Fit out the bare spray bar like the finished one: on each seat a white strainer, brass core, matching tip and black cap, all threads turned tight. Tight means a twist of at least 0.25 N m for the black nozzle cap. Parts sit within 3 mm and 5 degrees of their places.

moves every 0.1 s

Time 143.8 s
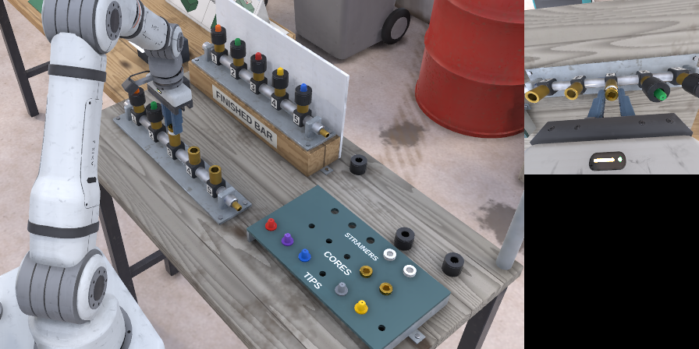C545 R446739529500600500437499578023e432624456

R500501500
hold
R500499499
hold
R500499500
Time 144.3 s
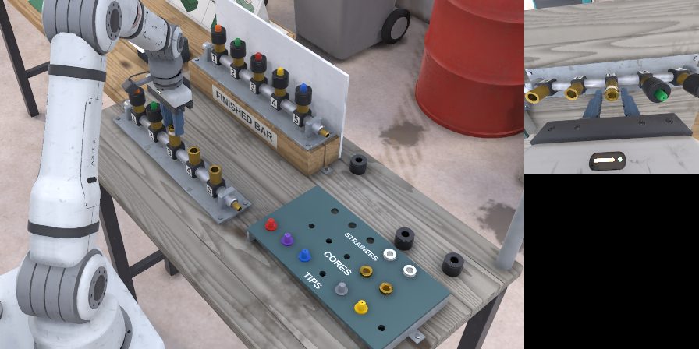C545 R446739529500600500437499578034e432624456

hold
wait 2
R501490498
R504481495500500500490
R514483484
R525490472
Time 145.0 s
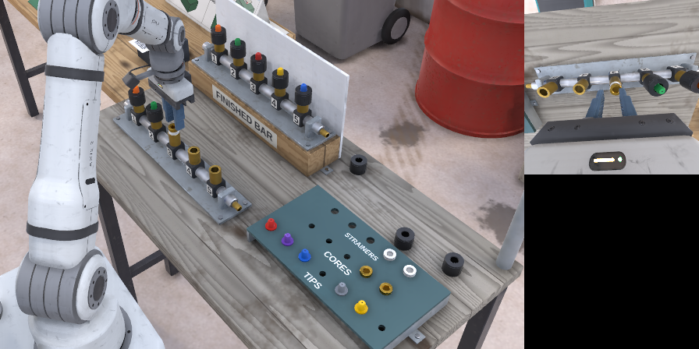C545 R449733526500600500437500578024e432621451

R532496464
R534500461
R535502460
R535502460
R535501460
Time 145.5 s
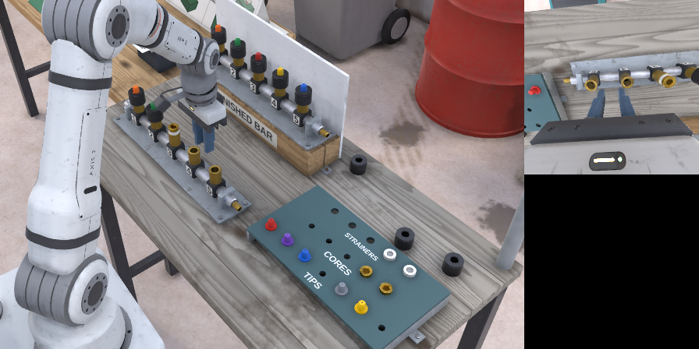C545 R468733505499600501437499578024e439615439

R535501460
R535502461
R535503460
R535503460
R535503461
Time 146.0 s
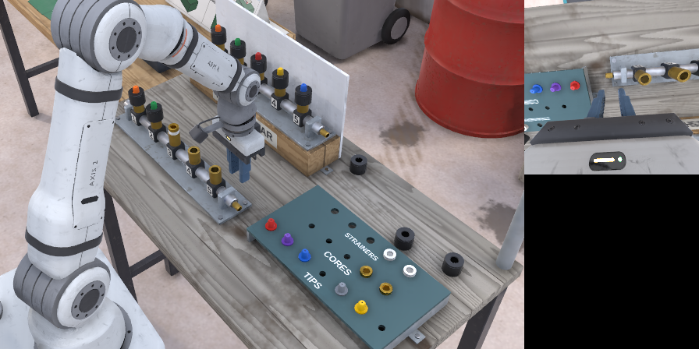C545 R487734484499600501437499578024e445612429

R534508462
R532513464
R524517473
R514518484
R506512494
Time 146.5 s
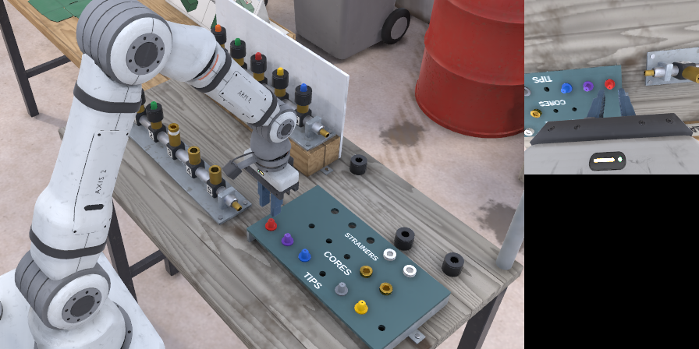C545 R501741468499600501437499578024e454614426

hold
hold
hold
R500507501
R500514501
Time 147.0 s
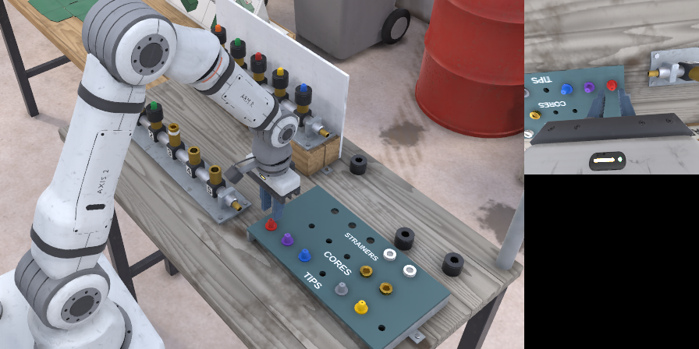C545 R502743467500600500437500578024e455615427

R500517501
R500516501
R499513500
R499510500
R500505499
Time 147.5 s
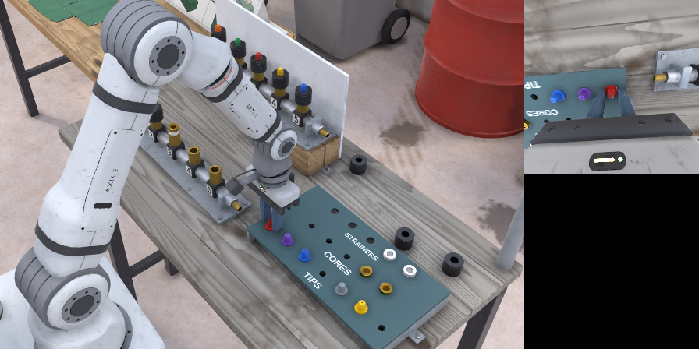C545 R502751468500600500437500578024e459618431

R500502499
R500500500
R500500500500500500476
hold
R500500500
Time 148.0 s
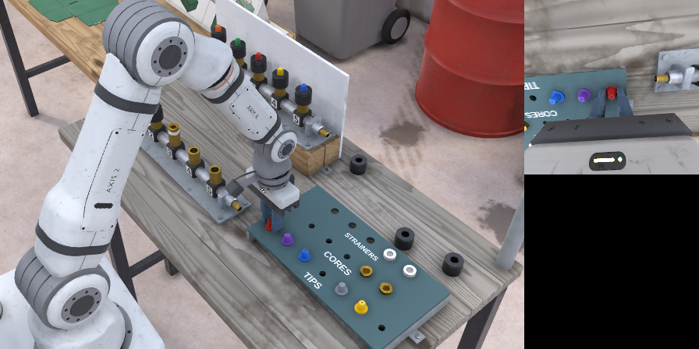C545 R502752468500600500437500578016e460619431

hold
hold
hold
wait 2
R500487500
R498475502
